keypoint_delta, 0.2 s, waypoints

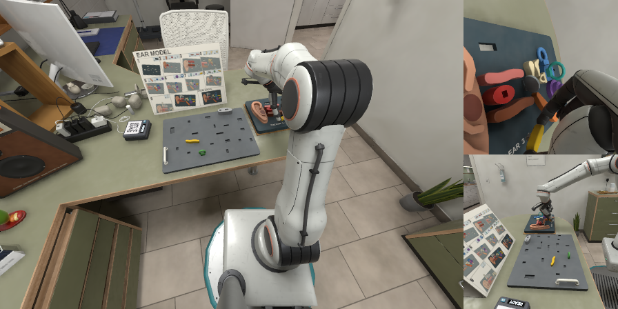R 258 533 595, 28 87 -40, 76 5 65, 26, tips 22 35 176, 22 101 178, 9 64 89, -14 60 80, -31 59 72. Camera 602, 0 83 56, 100 0 0

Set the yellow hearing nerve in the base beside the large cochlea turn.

R490509509527487495505484475t501509498i501491498m500500500r500500500l501500500
